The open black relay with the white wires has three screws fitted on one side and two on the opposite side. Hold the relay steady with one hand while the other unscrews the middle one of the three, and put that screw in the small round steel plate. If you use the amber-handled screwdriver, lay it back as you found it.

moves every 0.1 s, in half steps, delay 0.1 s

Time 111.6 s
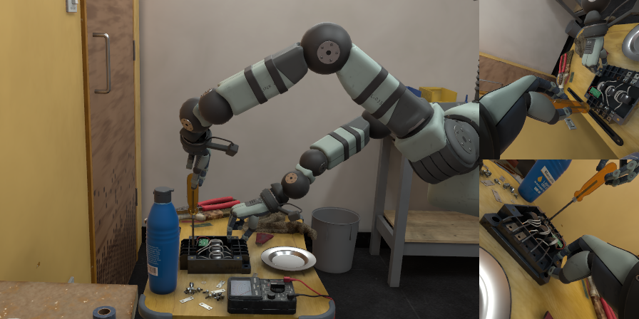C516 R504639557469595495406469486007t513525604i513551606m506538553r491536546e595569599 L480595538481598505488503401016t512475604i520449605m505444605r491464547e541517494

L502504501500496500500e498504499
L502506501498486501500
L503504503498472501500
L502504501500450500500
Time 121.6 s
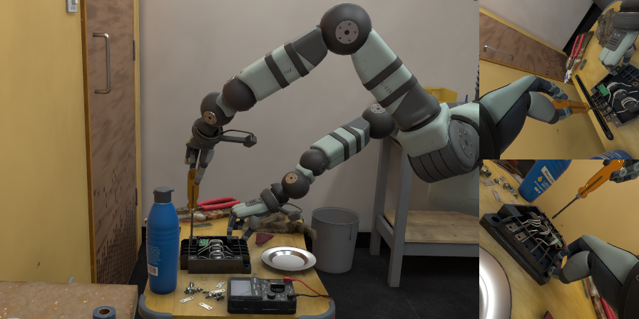C516 R504639557469595495406469486007t513525604i513551606m506538553r491536546e595569599 L480592539479598500515504401016t512476604i520450605m505445605r491464547e548510495

L501506496500540500500
L503506497
hold
L502500501
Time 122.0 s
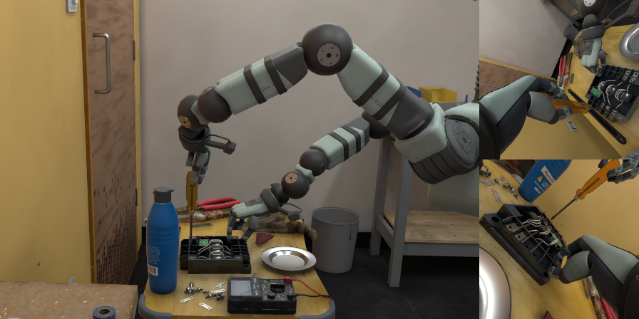C516 R504639557469595495406469486006t513525604i513551606m506538553r491536546e595569599 L480594538480598507483503402016t512476604i520450605m505445605r491464547e541518491

hold
hold
L508502500500496500500
L514506498500492500500
L512506499
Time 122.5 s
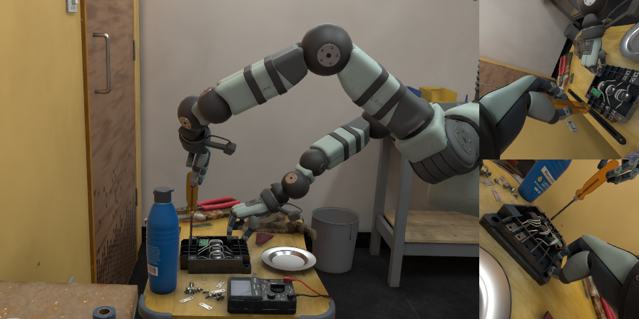C516 R504639557469595495406469486007t513525604i513551606m506538553r491536546e595569599 L480594538480598506484503401016t512476604i520450605m505445605r491464547e541518492

L506506500
L502506499
L502506501500496500500t502482494i499504498m499513495
L502502501500486500500
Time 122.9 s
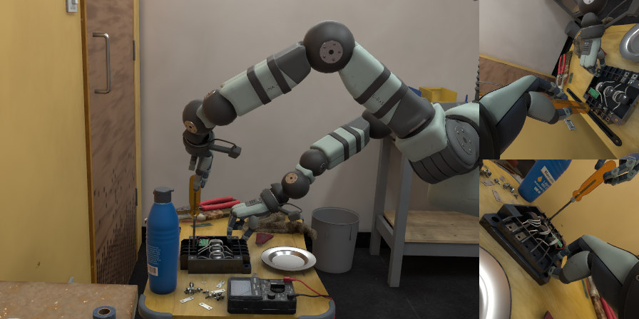C516 R504639557469595495406469486006t513525604i513551606m506538553r491536546e595569599 L482596538480598506487503401016t512476604i520450605m505445605r491464547e542517492

L505500503500470500500
L504500505500450500500
L504500507498434501500
L503500510498420501500
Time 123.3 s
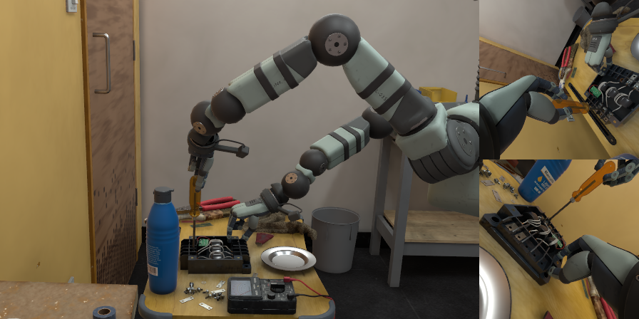C516 R504639557469595495406469486007t513525604i513551606m506538553r491536546e595569599 L482596538480598502507504400016t513476604i520450605m505445605r491464547e546513494

L501500510498410501500
L499500511498406501500
L497500511499406502500
L494500510501406502500
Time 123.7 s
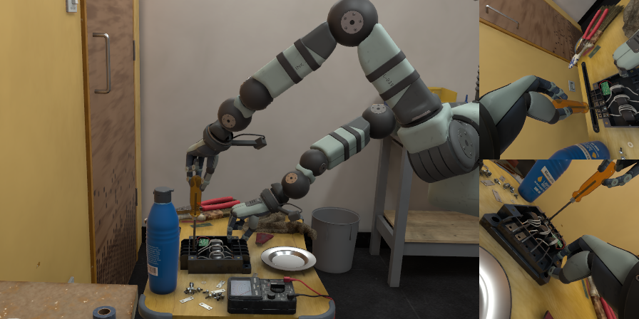C516 R504639558469595495406469486007t513525604i513551606m506538553r491536546e595569599 L482596540483598489564503423016t513476604i520450605m505445605r491464547e555505506

L493500506500406500500
L491500505500406500500
L491498505501404502500
L491498505499404502500
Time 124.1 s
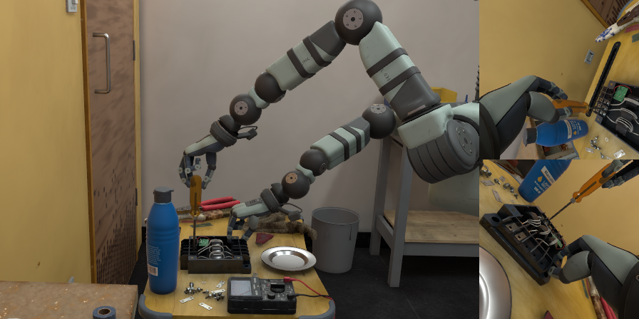C516 R504639558469595495406469486007t513525604i513551606m506538553r491536546e595569599 L480597541493598481598503479016t513476604i520450605m505445605r491464547e561506524

L490498501498406501500t500482494
L489498499500406500500
L490498494501406502500
L492498494499404502500
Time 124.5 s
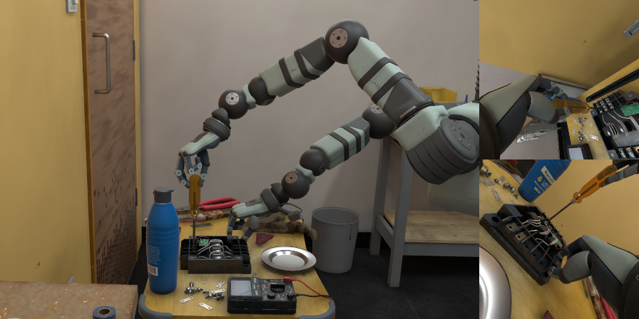C516 R504639558469595495406469486007t513525604i513551606m506538553r491536546e595569599 L478596541507598480589502545016t513476604i520450605m505445605r491464547e558518538

L494498493500406500500
L495500495502410499500
L497500497500418500500
L502500499500436500500e449590475
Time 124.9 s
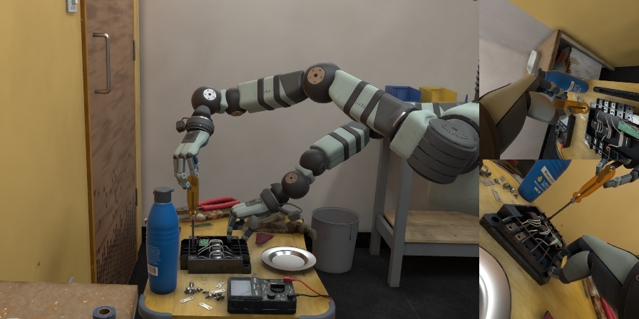C516 R504639558469595495406469486006t513525604i513551606m506538553r491536546e595569599 L476597540517598490541502591016t513475604i520450605m505445605r491464547e548542546

L505498496500454500500e463546463
L505492495499474498500
L503486497e490496486
L504480499e499486498
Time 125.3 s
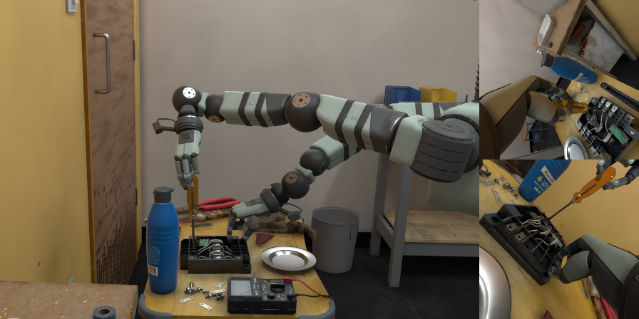C516 R504639558469595495406469486006t513525604i513551606m506538553r491536546e595569599 L476596540520598495507503600016t513476604i520450605m505445605r491464547e540554541

L504478501502504501500e505482503
L504484501502518501500e519470515
L505488505500538500500e538452531
Rt504520493 L508490506500566500500e555426534
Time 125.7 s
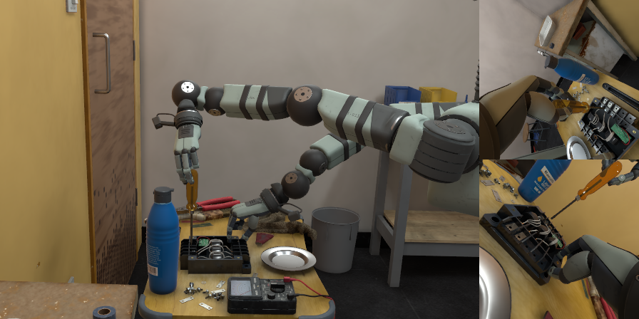C516 R504639558469595495406469486007t513525604i513551606m506538553r491536546e595569599 L476593540520598495511502599016t513475604i520450605m505445605r491464547e542549542

L510494506500586500500t499482494i499504499e566400519
L514494504498602501500
L514496506500608500500
L514498504500612500500
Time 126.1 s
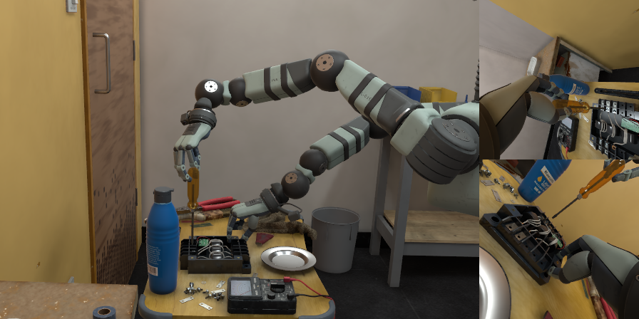C516 R504639558469595495406469486006t513525604i513551606m506538553r491536546e595569599 L477592541515598485563503577016t512475604i520450605m505444605r491464547e555529545

L515500502500616500500
L516502500502618499500
L516500498502618499500e512444430
L512500492502618499500e489460418
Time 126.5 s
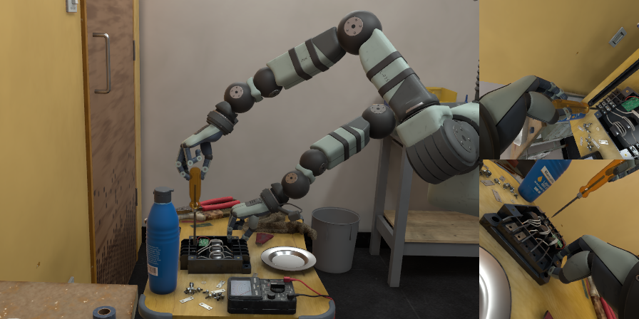C516 R504639558469595495406469486007t513525604i513551606m506538553r491536546e595569599 L480592542499598479600502506016t512475604i520450605m505444605r491464547e565510534

L512500490502618499500
L507500488502618499500
L503498487502618499500
L498498486502614499500
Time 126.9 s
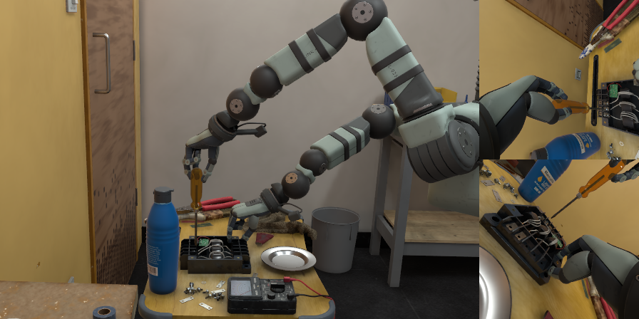C516 R504639558469595495406469486007t513525604i513551606m506538553r491536546e595569599 L482592541484598487570502429016t512475604i520450605m505444605r491464547e560503515

L498502484502604499500
L498504486500586500500
L499506490500568500500
L500506494500540500500
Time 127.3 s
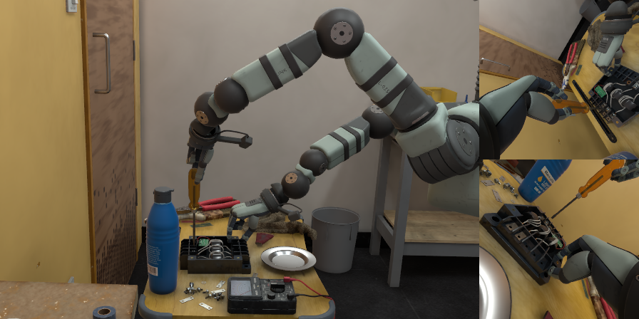C516 R504639557469595495406469486007t513525604i513551606m506538553r491536546e595569599 L481592538480598502504503400016t512475604i520450605m505444605r491464547e546512499

L501506496500516500500
L502502499
hold
hold
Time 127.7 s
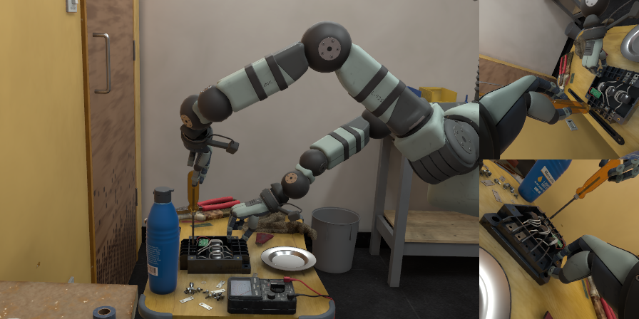C516 R504639557469595495406469486007t513525604i513551606m506538553r491536546e595569599 L481594538480598506486503401016t512475604i520450605m505444605r491464547e542517496

L502504501500504500500
L503508503500508500500
L503510503
L502506501
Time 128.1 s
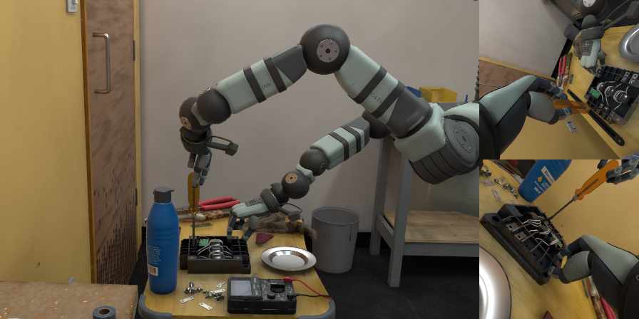C516 R504639557469595495406469486007t513525604i513551606m506538553r491536546e595569599 L481595538481598507483503402016t512475604i520450605m505444605r491464547e541518496

L504506501
L502504501500498500500
L502502501500486500500
L503502503500470500500
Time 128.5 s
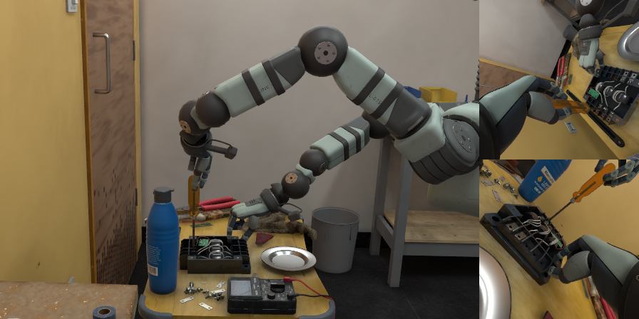C516 R504639557469595495406469486007t513525604i513551606m506538553r491536546e595569599 L481596538481598507483503402016t512475604i520450605m505444605r491464547e540519497

L504502505498450501500e530464519
L504500505498434501500
L504500505498420501500
L500500506498410501500
